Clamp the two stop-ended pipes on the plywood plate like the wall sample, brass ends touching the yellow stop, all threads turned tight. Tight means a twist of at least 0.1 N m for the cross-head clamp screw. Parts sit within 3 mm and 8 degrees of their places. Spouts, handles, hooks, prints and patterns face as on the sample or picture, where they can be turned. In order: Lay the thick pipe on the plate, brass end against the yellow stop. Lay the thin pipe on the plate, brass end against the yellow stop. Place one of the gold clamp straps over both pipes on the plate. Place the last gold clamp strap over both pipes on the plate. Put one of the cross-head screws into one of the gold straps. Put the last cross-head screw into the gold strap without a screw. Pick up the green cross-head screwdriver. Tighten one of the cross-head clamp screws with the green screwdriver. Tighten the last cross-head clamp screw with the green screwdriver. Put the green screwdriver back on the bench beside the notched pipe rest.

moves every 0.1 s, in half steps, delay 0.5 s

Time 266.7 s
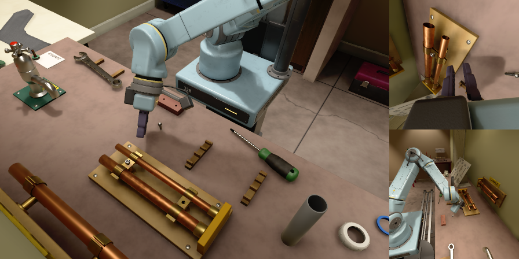C549 R474616350484583446503555583015e554536381

R503506521503522472500
R503506521503524472500
R504506520503524472500
R505506522504524474500
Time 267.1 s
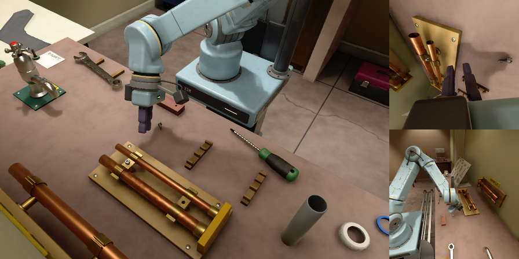C549 R475618355492585448529552580015e550533382

R505506522506524473500
R504506520506524473500
R503506521506524473500
R504506520506524475503
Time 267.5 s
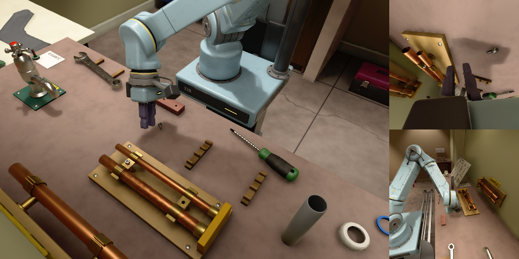C549 R476619359501587450553542574015e545531383

R505506522508524474503
R504506520508522474500
R504506520506522475500
R505514515505518482500
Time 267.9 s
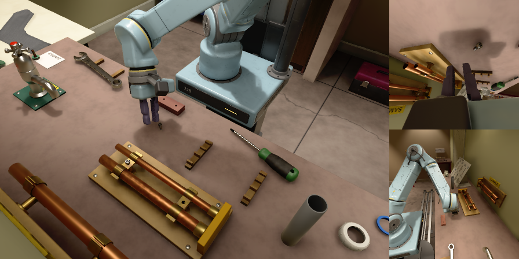C549 R477620364509587452573527563015e541530383

R502522510505512487500
R500518504
hold
hold
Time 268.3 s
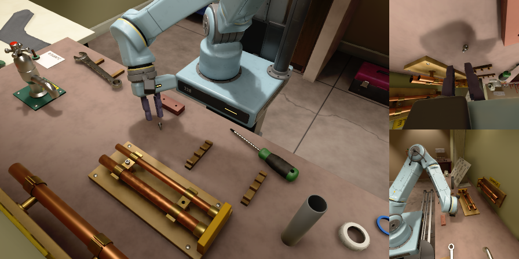C549 R478622369518587455587508549018e536530382

hold
R502502499500506500500
R504504500500514500500
R506506504500518500500
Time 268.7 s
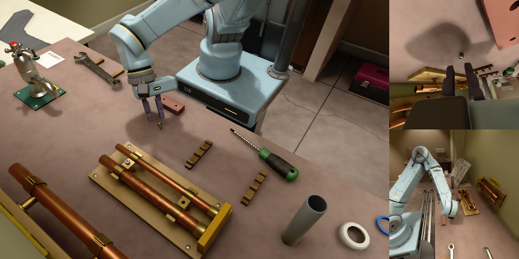C549 R479625371522587456591499542018e533532380

R506510504500522500500
R505518502500518500500
R505524502500510500496
R505522502
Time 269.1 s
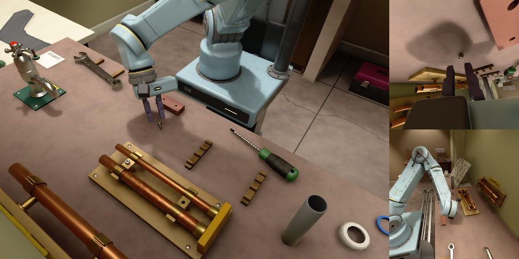C549 R479625371520587455592499539018e533533380

R505516502
hold
hold
R500502500500500500485
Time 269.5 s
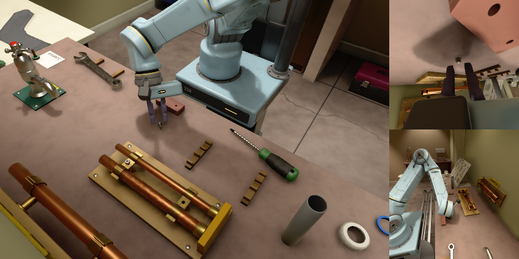C549 R480628371514587453596499526018e537536377

hold
hold
hold
hold
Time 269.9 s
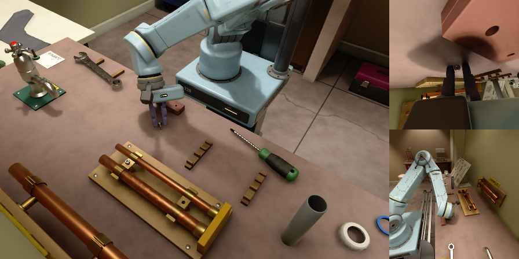C549 R481631372513587452597499526014e537539375

hold
R500478500501498502500
R501452497499496503500
R505440487498490510500
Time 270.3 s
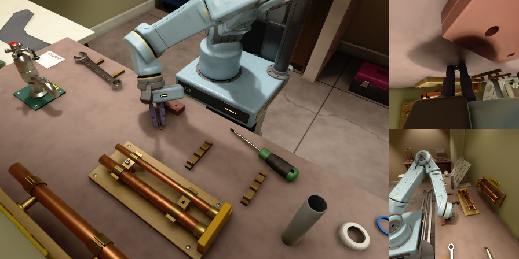C549 R481631372513587452597499526009e537539375

R507444477495480518500
R509464472493474523500
R509486470493474523500e529492516
R510496467494474525500
R509496470494472525500
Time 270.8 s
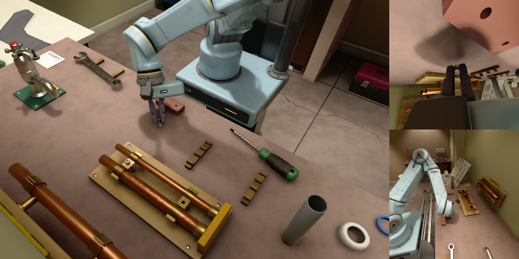C549 R481626371513587452596500527009e540535378

R509498470495472524500
R510498469495474524500
R511496471494474525500
R509496470494474527500
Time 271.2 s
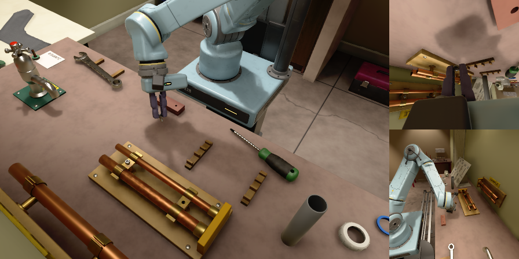C549 R483618366508586450589516543009e548531384

R509498470496474526500
R510498469498474525500
R511496471498474525500
R509496472496474526500
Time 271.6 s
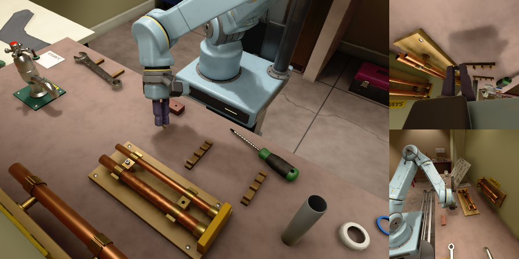C549 R485617359503585448573533559009e554532385

R509498470497474528500
R509498470499474527500
R511496471499474527500
R509496470499476527500
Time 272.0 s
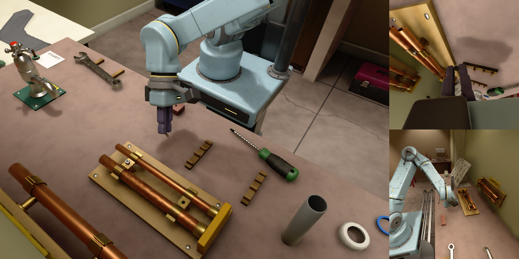C549 R487617352497584446552548571009e560535385

R510496469501476526500
R511498471501476526500
R509496472499474527500
R510496469500474529500
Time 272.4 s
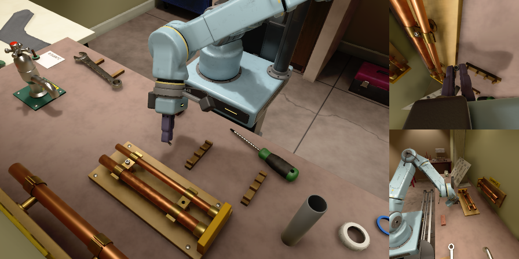C549 R489616345492582443526557578009e566538384

R509496470501476528500
R510496469501476528500
R509496470501476528500
R509498472503478527500
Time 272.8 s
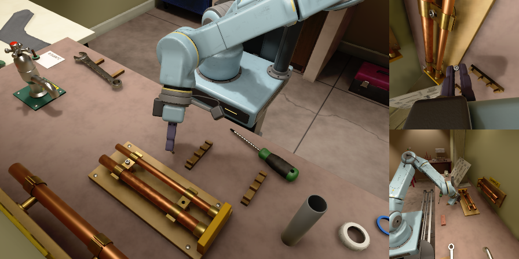C549 R491615339487580441499559581009e572543384

R510498469503478527500
R510498469504476529500
R509496472502476530500
R509496472502478530500
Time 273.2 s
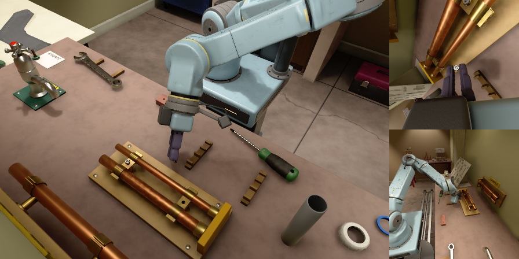C549 R493614332482577439470555578009e577548383

R510496469504478529500
R510496469506478528500
R509496472506478528500
R509496472504480529500
